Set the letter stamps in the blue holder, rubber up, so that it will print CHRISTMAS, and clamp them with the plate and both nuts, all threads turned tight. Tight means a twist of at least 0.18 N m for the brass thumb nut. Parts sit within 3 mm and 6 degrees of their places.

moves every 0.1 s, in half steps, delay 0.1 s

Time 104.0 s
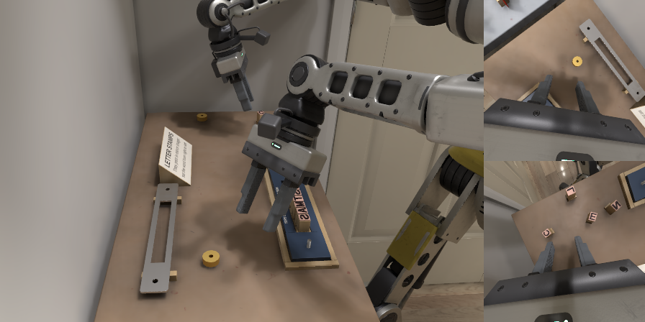C531 R513600480539592502505500400040e552533515 L508600371458586471443499582046e575539331

R528508538503442482500 L441502481491576518500
R519504525503464490500 L443502483495574520500
R509502513500484496500 L449500487497568518500
L466500490499550514500
L480502495500530508500
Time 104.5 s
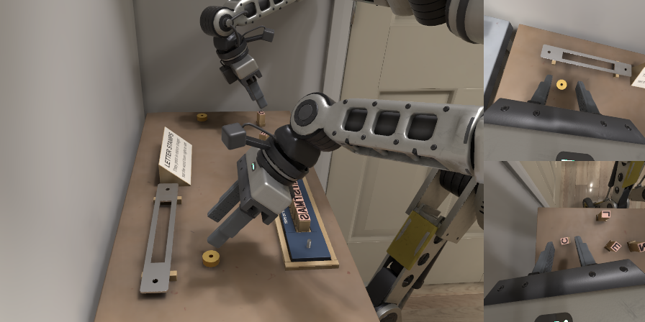C531 R517601486544588516534499406040e552533514 L495601366436576501502500600046e581539318

R498500500502500500500 L492502500
hold
R500500498500500500500
hold
hold
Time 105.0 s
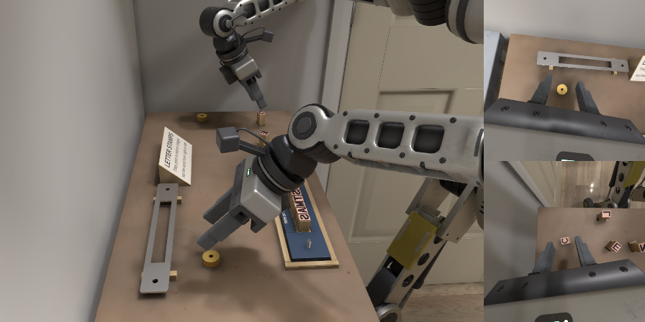C531 R517601485544588516534500406040e551534514 L494601366435576505507500600046e581539317

hold
R502512502
R504526502
R504538502
R504544504
R504536502
